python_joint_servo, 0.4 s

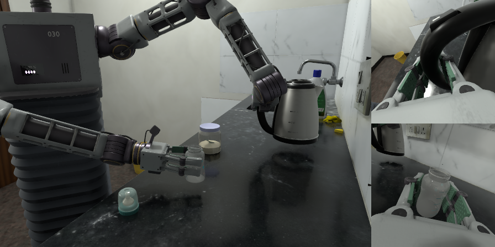R joints 69 -10 -113 72 -49 -28 -49, 489 406 76, 40 91 -13, 91 -40 -1, 52. L joints -40 127 -12 86 98 -98 -28, 290 745 171, -80 44 -41, 48 88 0, 32. Torso joints 360. Camera 1088 192 377, -91 29 -29, 31 95 -3
right.servo_j([1.203, -0.167, -1.973, 1.255, -0.864, -0.483, -0.859])
right.gripper.move(0.052)
left.servo_j([-0.705, 2.212, -0.216, 1.509, 1.709, -1.717, -0.489])
left.gripper.move(0.032)
torso.move(0.360)

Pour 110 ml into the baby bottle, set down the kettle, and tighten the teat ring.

right.servo_j([1.211, -0.169, -1.978, 1.263, -0.811, -0.508, -0.894])
right.gripper.move(0.042)
left.servo_j([-0.642, 2.271, -0.254, 1.606, 1.647, -1.695, -0.480])
left.gripper.move(0.022)
